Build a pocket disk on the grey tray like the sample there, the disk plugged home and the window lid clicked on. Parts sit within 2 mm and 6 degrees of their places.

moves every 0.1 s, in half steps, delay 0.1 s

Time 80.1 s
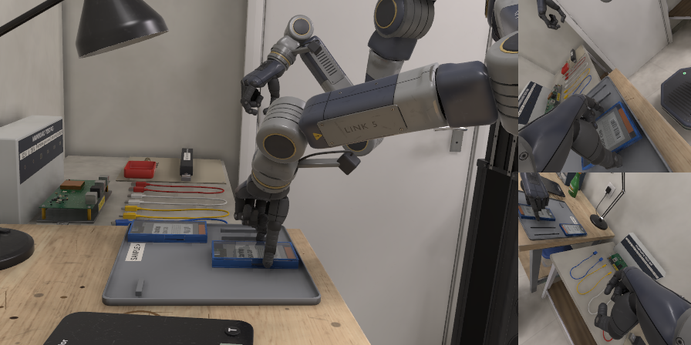C513 R502536565500600500417500444008t518530606i518563608m507543574r490540566l479539560e568544572 L506575448492600500512501401060t515505624i515402625m507457571r490459561l479461556e570501379

L503496500r500500502
L503490500m500500501r500500502
L503484500r500500502l500500502
L501482501r500500502
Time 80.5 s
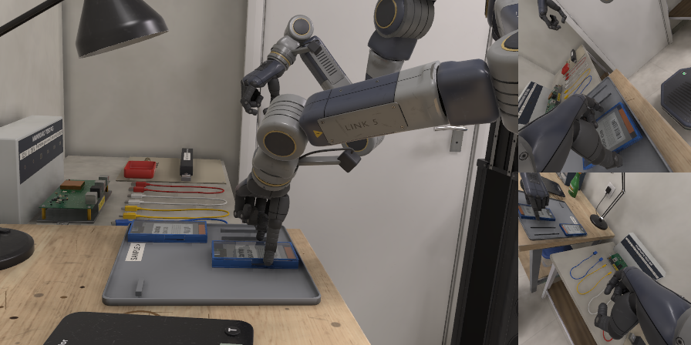C513 R502536565500600500417500444008t518530606i518563608m507543574r490540566l479539560e568544572 L506574448492600500512501401060t515505624i515402625m507457574r490460564l478460558e570501379

L500484500r500500502
L501488499
L503494500l501501500
hold
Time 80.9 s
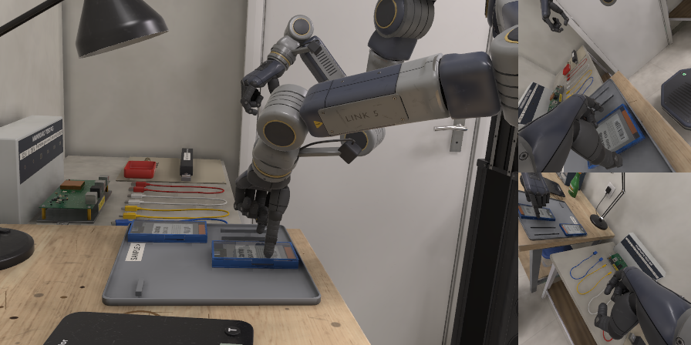C513 R502536565500600500417500444008t518530606i518563608m507543574r490540566l479539560e568544572 L506571448492600500512501401060t515505624i515402625m507457574r490460566l478460559e570500378

hold
Lt500490500i500508500
Lt500487500i500512500
Lt500487500i500511500
Lt500499500i501500500
Lt500489500i501510500m500500499r500500499l500500499
